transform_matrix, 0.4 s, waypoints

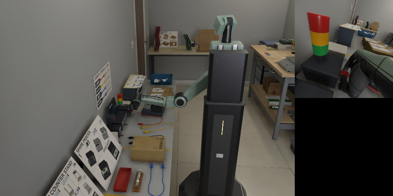R 222 737 31, 5 38 -92, 100 -6 3, 4, tips 21 39 128, 24 71 131, 8 54 76, -14 52 68. Base. Camera -1764 242 1059, 90 15 -40, 16 -99 -3
matrix: 0.038 0.998 0.053 0.222 0.921 -0.055 0.385 0.737 0.387 0.034 -0.922 0.031; gripper: 0.004; thumb: 0.021 0.039 0.128; index: 0.024 0.071 0.131; middle: 0.008 0.054 0.076; ring: -0.014 0.052 0.068
base: 0.000 0.000 0.000

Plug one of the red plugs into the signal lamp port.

matrix: 0.038 0.998 0.053 0.223 0.923 -0.056 0.382 0.736 0.384 0.034 -0.923 0.031; gripper: 0.000; thumb: 0.027 0.058 0.119; index: 0.029 0.050 0.117
